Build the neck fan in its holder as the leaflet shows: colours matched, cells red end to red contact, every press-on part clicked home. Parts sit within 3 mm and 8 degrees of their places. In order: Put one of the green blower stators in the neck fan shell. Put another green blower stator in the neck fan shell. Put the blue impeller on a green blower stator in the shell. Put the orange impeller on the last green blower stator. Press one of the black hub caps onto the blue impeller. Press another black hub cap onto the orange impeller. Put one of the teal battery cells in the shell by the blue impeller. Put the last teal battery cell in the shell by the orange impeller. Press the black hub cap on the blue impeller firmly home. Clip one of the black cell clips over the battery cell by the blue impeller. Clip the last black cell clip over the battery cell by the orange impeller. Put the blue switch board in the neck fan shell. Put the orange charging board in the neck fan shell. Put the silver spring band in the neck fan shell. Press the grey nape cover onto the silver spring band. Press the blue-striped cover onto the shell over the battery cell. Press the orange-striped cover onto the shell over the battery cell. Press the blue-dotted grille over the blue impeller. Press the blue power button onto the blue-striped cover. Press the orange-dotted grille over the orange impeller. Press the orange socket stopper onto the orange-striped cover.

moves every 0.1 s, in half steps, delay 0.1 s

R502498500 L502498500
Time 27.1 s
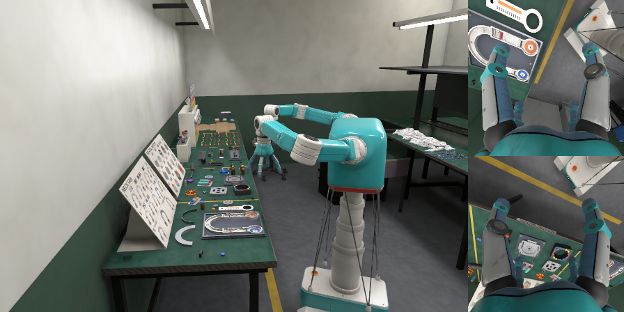C517 R551622701500600500467500405126t500427623i572500623m500572623r428500623e602578753 L532617587501600499533501594126t500573623i573500623m500427623r427500623e565575524

R502490500e498506500 L502490500
R502474498e494514497 L502476500e494504501
R502460498e493514493 L502460500e490508501
R500456500e493506491 L502456498e490500503
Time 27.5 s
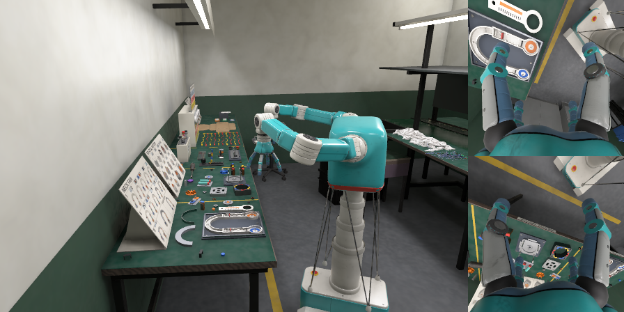C517 R551617701500600500467500405126t500427623i572500623m500572623r428500623e601580752 L532611588501600499533500594126t500573623i573500623m500427623r427500623e563575525

R500458500e495496491 L502458498e492490503
R502472500e497502492 L502472500e494496503
Re497512494 Le494506503
hold
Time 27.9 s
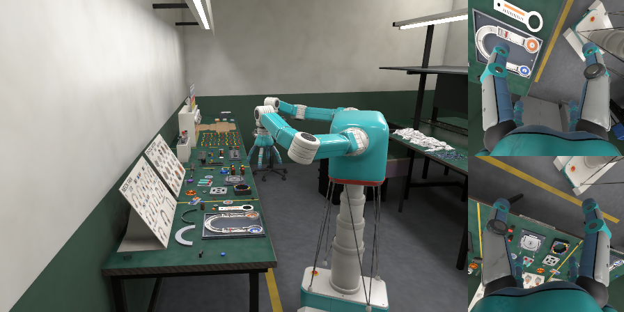C517 R551612701500600500467500406126t500427623i572500623m500572623r428500623e600581750 L532607588501600499533500594126t500573623i573500623m500427623r427500623e562574526

hold
hold
hold
B500500501
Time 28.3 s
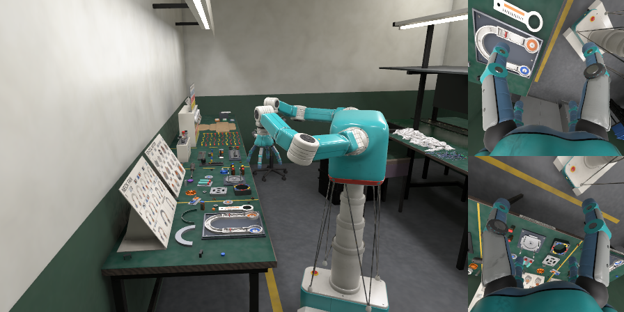C517 R551612701500600500467500406126t500427623i572500623m500572623r428500623e600581750 L532607588501600499533501594126t500573623i573500623m500427623r427500623e562575526

B502500507
B506500518
B510501530
R500498496 L502498496 B513502541
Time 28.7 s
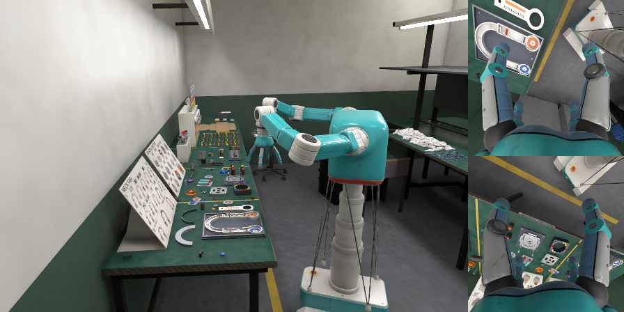C517 R546612697500600500472500404126t500427623i572500623m500572623r428500623e593581749 L533607583500600499529501596126t500573623i573500623m500427623r427500623e565575523

B516503548
R498498498 B519505554
B522506558
L500498498 B524508557
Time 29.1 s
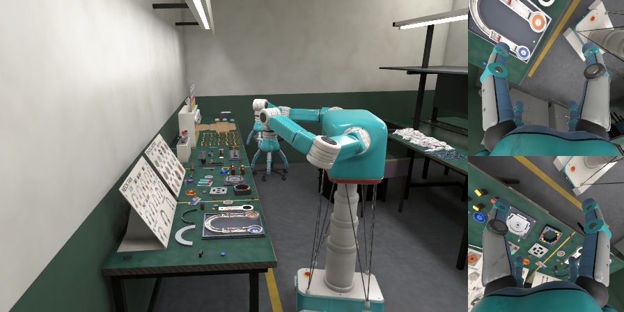C517 R530612679500600500491500400126t500427623i572500623m500572623r428500623e565581738 L539607564501600499509501600126t500573623i573500623m500427623r427500623e582575511

B526511555
L500498500 B527513557
B526515558
B525517557
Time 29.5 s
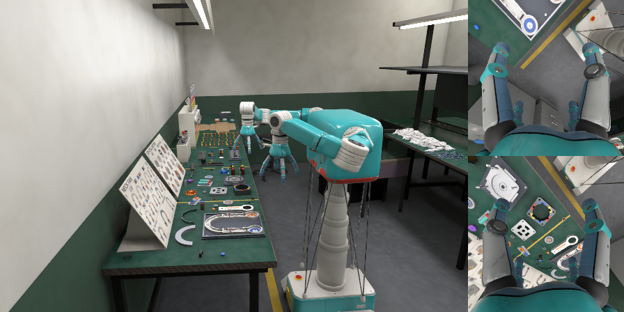C517 R512612654501600500514500401126t500427623i572500623m500572623r428500623e533581720 L547607544501600499486501599126t500573623i573500623m500427623r427500623e602575503

R504496500500498502500 B525520554
R500498500 B524522550
R500498500500500500500 B522524546
B521526538
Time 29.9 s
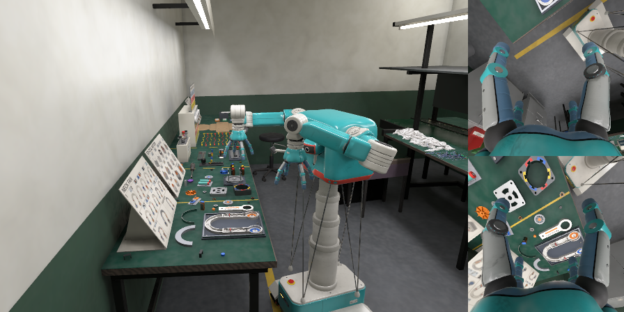C517 R502612628500600500536500407126t500427623i572500623m500572623r428500623e508581697 L560607528501600500465501594126t500573623i573500623m500427623r427500623e622575500

B520529529
B518530520
B515532511
L500498500 B512533501
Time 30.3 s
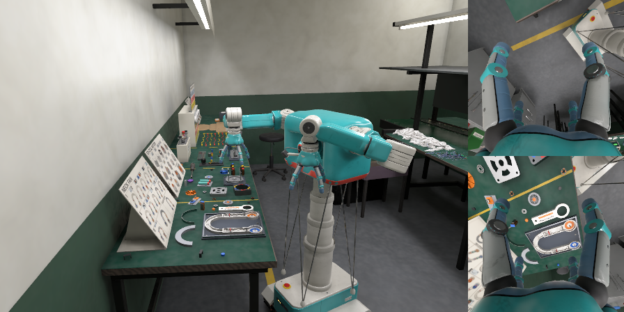C517 R498612611500600500547500412126t500427623i572500623m500572623r428500623e496581681 L568607520501600500454501589126t500573623i573500623m500427623r427500623e634575500

L502496502 B508534489
R504496504 B505534484
B503534498
B503533514
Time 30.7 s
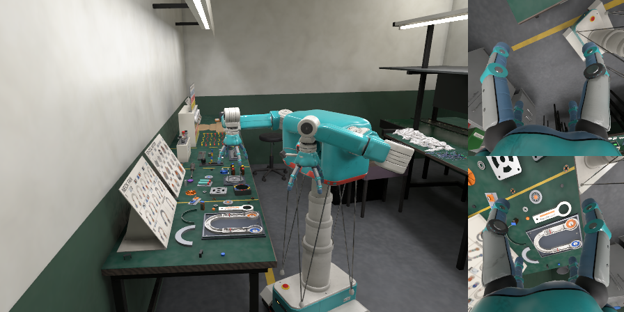C517 R497612613500600500546500411126t500427623i572500623m500572623r428500623e495581682 L565607521501600500455501589126t500573623i573500623m500427623r427500623e631575499

L504498498 B503533524
R502498498 B504533530
B504534535
B504536536
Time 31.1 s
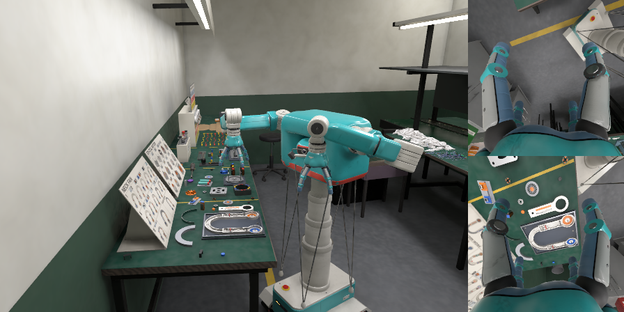C517 R499612602500600500554500416126t500427623i572500623m500572623r428500623e491581671 L577607517501600500447501585126t500573623i573500623m500427623r427500623e643575502

B504537539
L502498500 B504538546
B504540549
R502498498 B504542552
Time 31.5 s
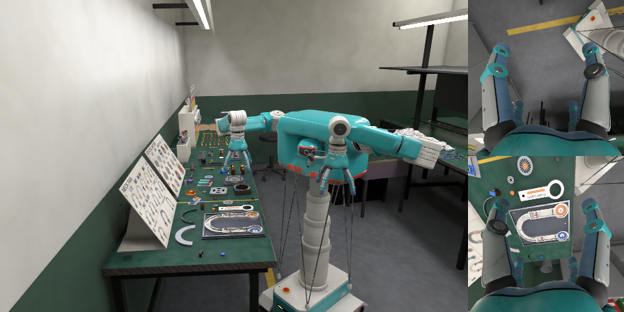C517 R505612586500600500567500426126t500427623i572500623m500572623r428500623e486581652 L595607513501600500434501575126t500573623i573500623m500427623r427500623e663575510

B504544553
B504547550
B504549553
B504551555
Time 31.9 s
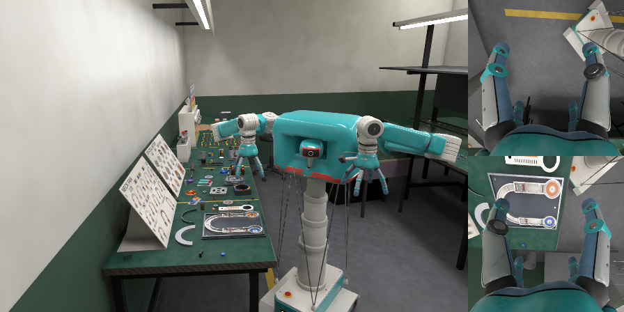C517 R519612561500600500583500444126t500427623i572500623m500572623r428500623e484581625 L624607514501600500418501557126t500573623i573500623m500427623r427500623e688575524

L502496500 B503554558
B503556560
B503559562
R502496500 B504562562
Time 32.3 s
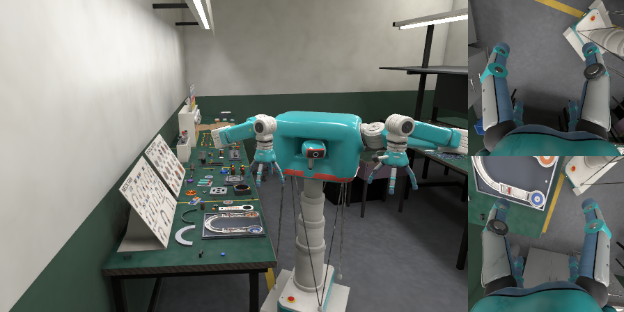C517 R535612543500600500593500463126t500427623i572500623m500572623r428500623e488581594 L647607519501600500407501538126t500573623i573500623m500427623r427500623e710574546

B503564563
B502567563
L502498502 B502570562
B502573559
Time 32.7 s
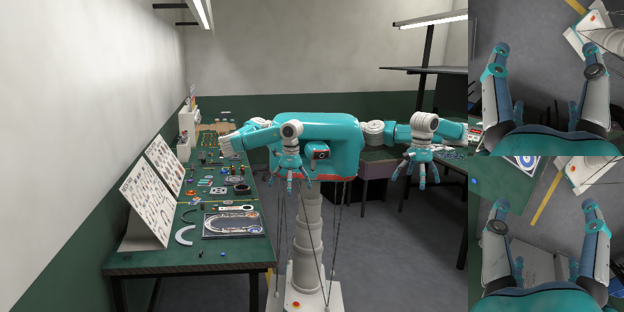C517 R558612526500600500599500487126t500427623i572500623m500572623r428500623e500581564 L673607530501600501401501514126t500573623i573500623m500427623r427500623e727574572

B501575560
B501578558
B501581554
R500498500 B501584551
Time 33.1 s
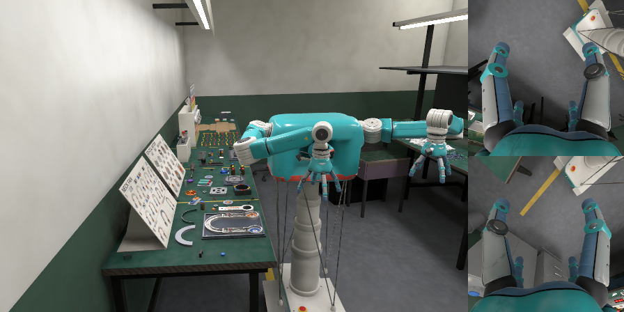C517 R582612515500600500599500510126t500427623i572500623m500572623r428500623e517581539 L693607546501600501400501491126t500573623i573500623m500427623r427500623e736575599

B500586548
B501589542
B502592537
B503594532
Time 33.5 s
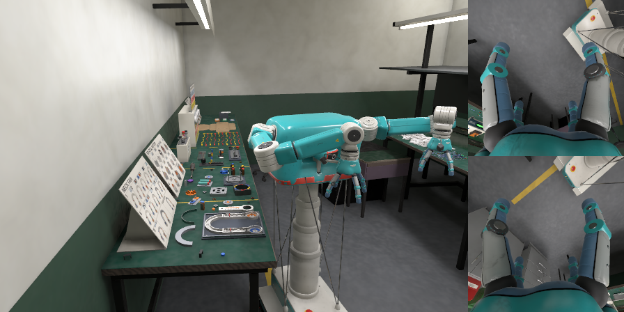C517 R603612511499600500596500529126t500427623i572500623m500572623r428500623e534581523 L707607562500600501404500472126t500573623i573500623m500427623r427500623e739574622

B505595534
L500496504 B506596542
B509598523
B509599512
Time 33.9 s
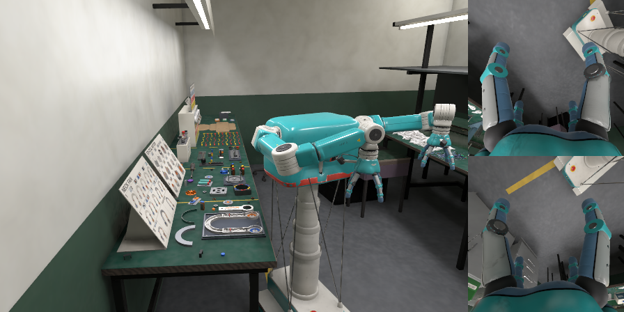C517 R619612511499600500591501542126t500427623i572500623m500572623r428500623e549581513 L715607575500600501409500459126t500573623i573500623m500427623r427500623e738575640

R494498499 B508600504
L498496504 B507601496
B506602490
L498496500
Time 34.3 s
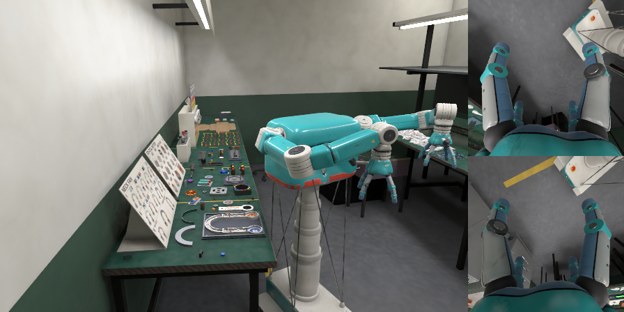C517 R626612510500600500588500547126t500427623i572500623m500572623r428500623e556581508 L718607580500600501411501454126t500573623i573500623m500427623r427500623e737575645

R496498502
hold
hold
R505494509
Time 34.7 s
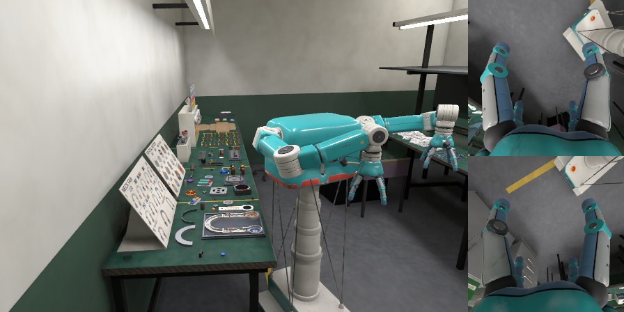C517 R617612510500600500592500540126t500427623i572500623m500572623r428500623e547581513 L714607573500600501408501461126t500573623i573500623m500427623r427500623e739575635

hold
L502498502
L500500498
R492500495
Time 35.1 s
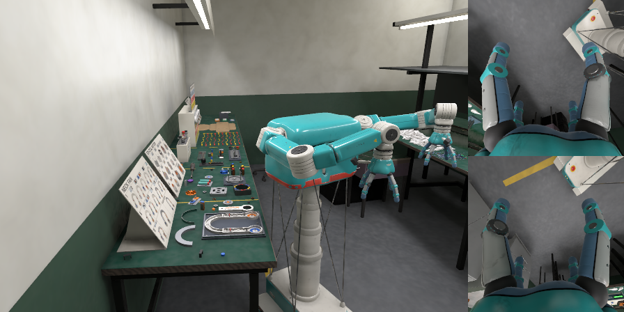C517 R627613510499600500588500547126t500427623i572500623m500572623r428500623e558581508 L719607580500600501411501454126t500573623i573500623m500427623r427500623e738575646

hold
R498496504 B500498515
B497496531
L510504499 B484496509
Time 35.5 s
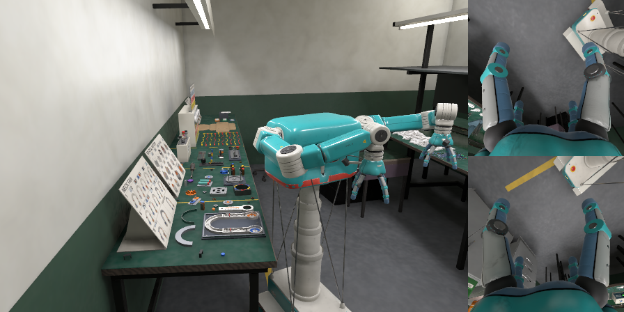C517 R624614511499600501590501545126t500427623i572500623m500572623r428500623e555581510 L718608577500600502410501457126t500573623i573500623m500427623r427500623e738574645

L493494513 B472499467
B462496471
R500496502 L500496502 B452497452
R504500498 L504502496 B444498435
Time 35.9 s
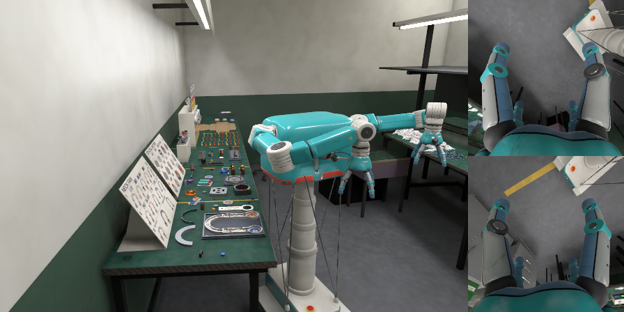C517 R607612525500600500593500536126t500427623i572500623m500572623r428500623e538581531 L707607583500600501406501465126t500573623i573500623m500427623r427500623e734574645

B439497426
R494496503 B437496422
L502498504 B438496416
B441495413
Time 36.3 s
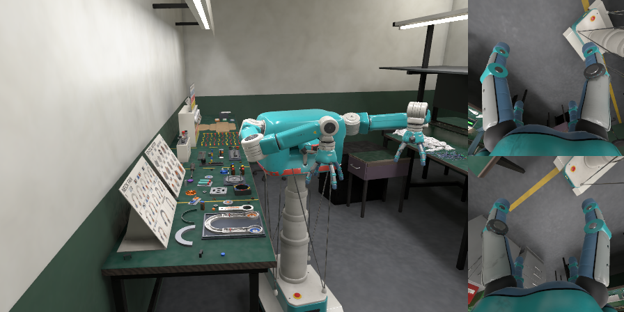C517 R579612552500600500598500519126t500427623i572500623m500572623r428500623e515581566 L687607591500600501402501482126t500573623i573500623m500427623r427500623e727575647

B449495417
B458494425
B468493436
B480492450
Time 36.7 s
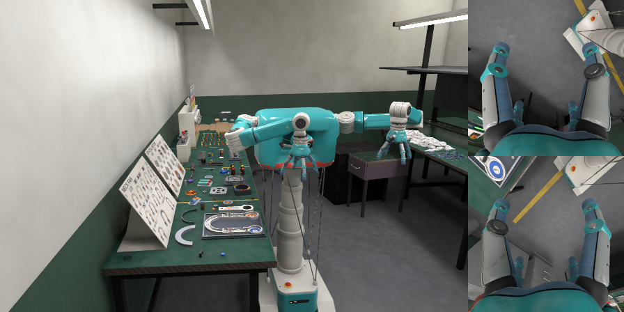C517 R565612568500600500600500508126t500427623i572500623m500572623r428500623e500581593 L677607595501600501400501493126t500573623i573500623m500427623r427500623e721575646

L502500498
R500500496
L502498498
R508496505 L505496507
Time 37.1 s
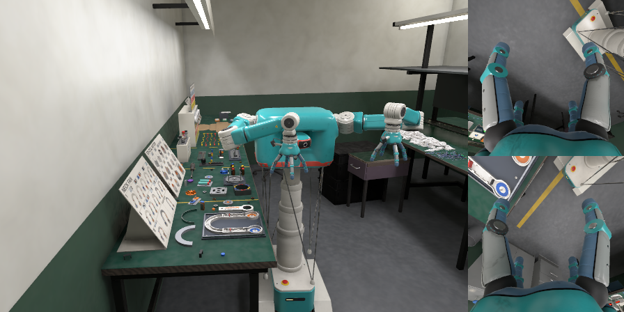C517 R558613570500600500600500501126t500427623i572500623m500572623r428500623e495581600 L671607590501600501400501500126t500573623i573500623m500427623r427500623e719575640

hold
hold
hold
hold
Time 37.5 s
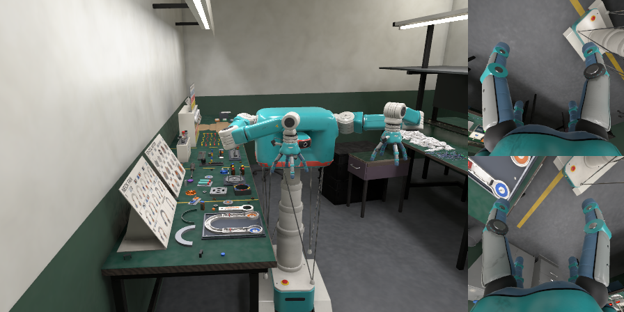C517 R558613570500600500600500501126t500427623i572500623m500572623r428500623e495581600 L671607590501600501400501500126t500573623i573500623m500427623r427500623e719575640

hold
hold
Rt500506500i497500500m500497500r503500500 B500500500
Rt500515504i484500504m500484504r516500504
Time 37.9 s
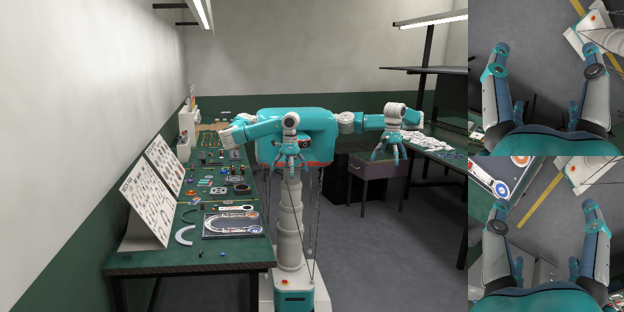C517 R558612571500600500600500501126t500431624i570500624m500570624r430500624e495581601 L671607591501600501400501500126t500573623i573500623m500427623r427500623e719575640

Rt500536506i476500505m500476505r524500505
Rt500536504i476500504m500476504r524500504
Rt500527500i476500501m500476501r524500501
Rt500514497i476500499m500476499r524500499
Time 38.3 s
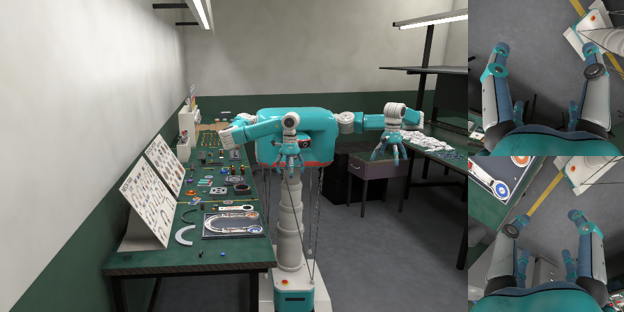C517 R558612571500600500600500501060t500469628i542500628m500542628r458500628e495581601 L671607590501600501400501500126t500573623i573500623m500427623r427500623e719575640

Rt500509496i480500497m500479497r520500497
Rt500508495i484500496m500484496r516500496
Rt500506497i490500496m500490496r510500496
hold
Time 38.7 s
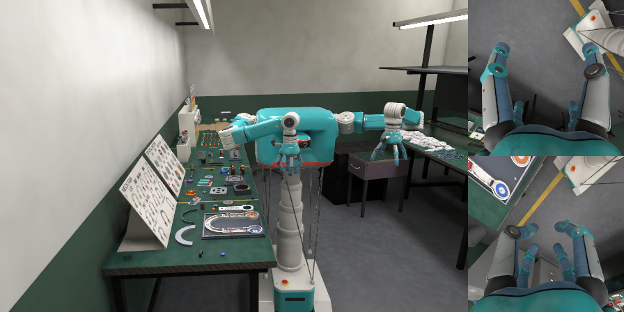C517 R558612571500600500600500501032t500478623i523500624m500523624r477500624e495581601 L671607590501600501400501500126t500573623i573500623m500427623r427500623e719575640

hold
hold
Rr501500500
R500496502
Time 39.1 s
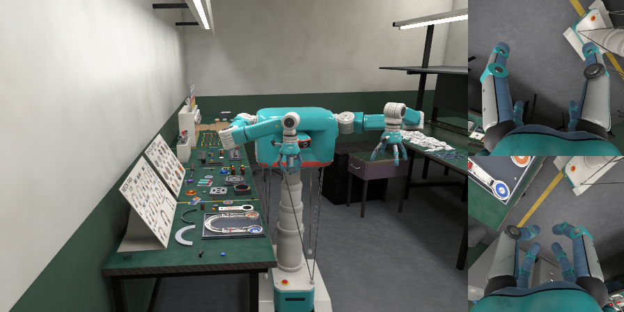C517 R558612571500600500600500501030t500479623i522500623m500522623r478500623e495581601 L671607590501600501400501500126t500573623i573500623m500427623r427500623e719575640

R500494504
hold
hold
hold
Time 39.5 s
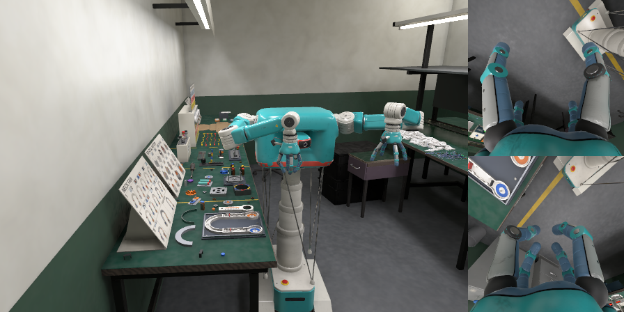C517 R558612571500600500600500501030t500479623i522500623m500522623r478500623e495581601 L671607591501600501400501500126t500573623i573500623m500427623r427500623e719575640

R500498500
R502500498498502498500
R503502494496504496500
R503506486492504495500
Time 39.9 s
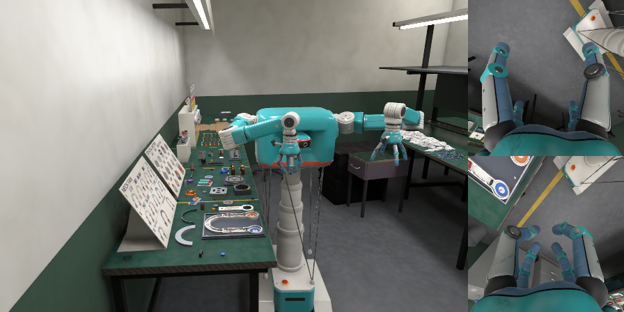C517 R558613570501600499600499500030t500479623i522500623m500522623r478500623e495581601 L671607591501600501400501500126t500573623i573500623m500427623r427500623e719575640

R504508478489506493500
R507510473485510489500
R507512467481512486500
R508514461479512484500
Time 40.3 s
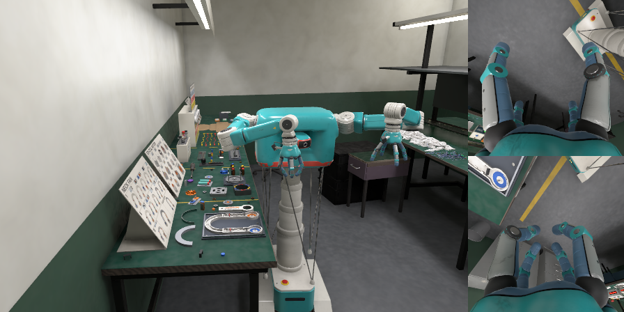C517 R560616563509599486599490493030t500479623i522500623m500522623r478500623e493584601 L671607591501600501400501500126t500573623i573500623m500427623r427500623e719575640

R506512454476514482500
R505510448472514479500
R504508442468514477500
R504506440466514475500
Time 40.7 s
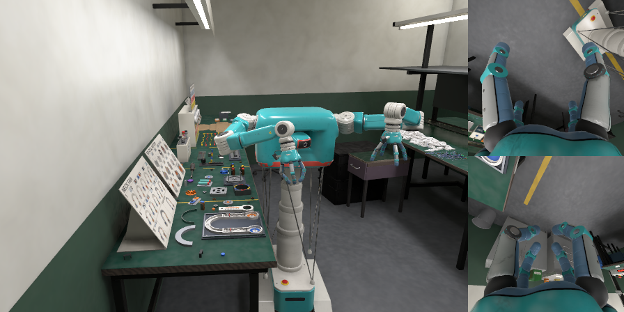C517 R561618552520592467596475487030t500479623i522500623m500522623r479500623e489589603 L671607591501600501400501500126t500573623i573500623m500427623r427500623e719575640

R502500438462512474500
R498492438460510474500e473528513
R496486441456508474500e466526517
R495480445454504474500e466530519
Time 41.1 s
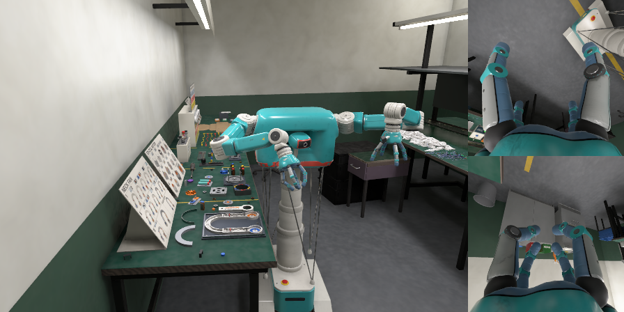C517 R561617536534570437587451492030t500479623i522500623m500522623r479500623e483595605 L671607590501600501400501500126t500573623i573500623m500427623r427500623e719575640

R491472449450500473500e466532521
R486460454446498477500e466528523
R482450462441494486500e468522521
R479442468440492496500e472512517
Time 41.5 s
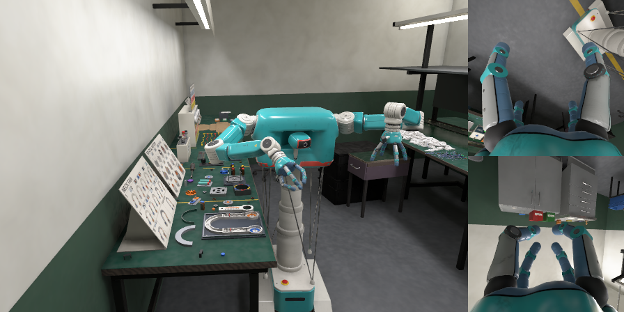C517 R558609526542540419580441513030t500479623i522500623m500522623r479500623e476601610 L671607590501600501400501500126t500573623i573500623m500427623r427500623e719575640

R476436474439490504500e472502515
R478432482438488514500e475494514
R481438490440486522500e477492512
R488442499441484527500e479488510
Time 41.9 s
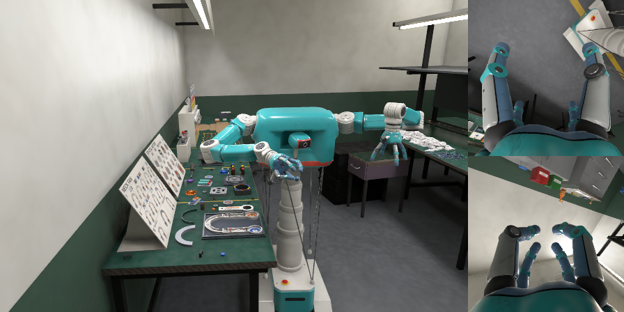C517 R554595521549506413582462543030t500479623i522500623m500522623r479500623e471599613 L671607591501600501400501500126t500573623i573500623m500427623r427500623e719574640

R493454509445482533500e479486510
R498468518448480539500e479484510
R500484524452478544500e479488512
R500502526455476550500e479488512
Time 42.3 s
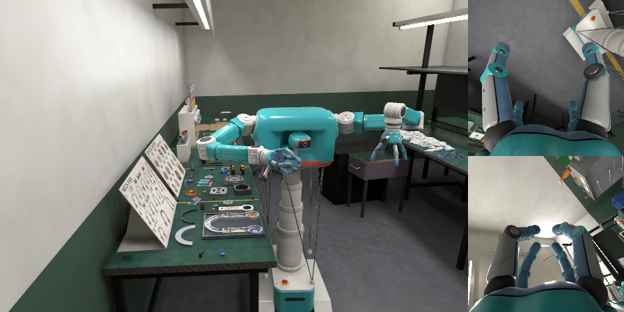C517 R554588525562489423578506562030t500479623i522500623m500522623r479500623e466596615 L671607591501600501400501500126t500573623i573500623m500427623r427500623e719575640

R498522526461476554500e479488514
R492538525466478559500
R484552523472480564500
R472566517478482566500e481482512
